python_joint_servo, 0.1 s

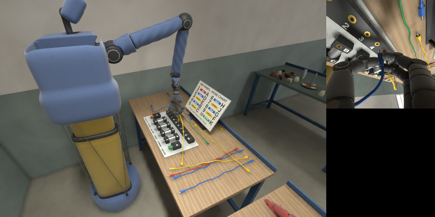R joints 7 111 -90 121 -36 -1 -141, -67 -694 959, -48 14 -87, -53 -83 16, 4, tips 0 -15 159, 15 13 162, -15 9 160. Torso joints 924. Base. Camera -1175 -233 1847, 79 -24 -57, -30 -95 -2
arm.servo_j([0.130, 1.939, -1.568, 2.112, -0.632, -0.009, -2.461])
arm.gripper.move(0.004)
arm.move_thumb(0.000, -0.015, 0.159)
arm.move_index(0.015, 0.013, 0.162)
arm.move_middle(-0.015, 0.009, 0.160)
torso.move(0.924)
base.move(0.000, 0.000, 0.000)

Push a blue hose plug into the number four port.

arm.servo_j([0.126, 1.919, -1.574, 2.098, -0.625, -0.010, -2.460])
arm.gripper.move(0.000)
arm.move_thumb(0.000, -0.014, 0.158)
arm.move_index(0.015, 0.009, 0.160)
arm.move_middle(-0.015, 0.008, 0.159)
